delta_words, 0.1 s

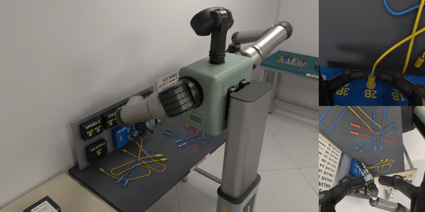R 334 732 1672, -50 82 -29, 49 0 -87, 20, tips 0 -20 129, 23 99 132, 0 18 131, -23 103 129. L -146 1019 1498, -22 95 23, -65 3 -76, 17, tips 0 18 129, 23 -99 133, 0 -16 131, -23 -102 129. Base. Camera 1077, -1 47 88, 100 2 0

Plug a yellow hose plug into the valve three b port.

R right 0t500500500i500505495m500500500r500500500 L right 13 up 17 near 10 cw 2 open 1t500500500i500495495m500499500r500499500 B500500500
